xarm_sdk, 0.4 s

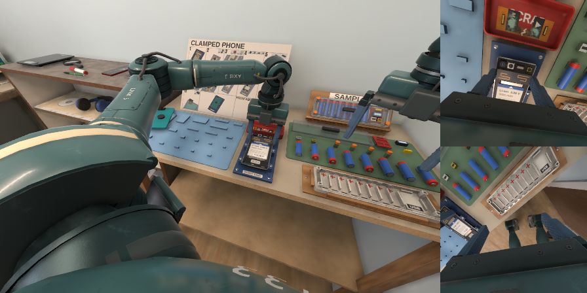R 479 38 176, 0 0 -100, 0 -100 0, 110. L 489 304 42, 1 1 -100, 46 -89 0, 70. Base. Head 48 40. Camera 86 63 379, 51 57 -64, 74 -67 0
right.set_servo_cartesian([479.0, 38.4, 175.5, -180.0, 0.0, 0.0])
right.set_gripper_position(850)
left.set_servo_cartesian([488.6, 303.6, 41.8, -179.9, -0.4, 27.7])
left.set_gripper_position(545)
base.move(0.0, 0.0, 0.0)
head.move(48.1, 40.1)

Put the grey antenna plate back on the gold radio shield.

right.set_servo_cartesian([479.1, 38.3, 175.2, -180.0, 0.0, 0.0])
left.set_servo_cartesian([488.8, 302.2, 43.9, -179.5, -0.3, 27.4])
left.set_gripper_position(642)
base.move(-0.1, 0.1, 0.0)
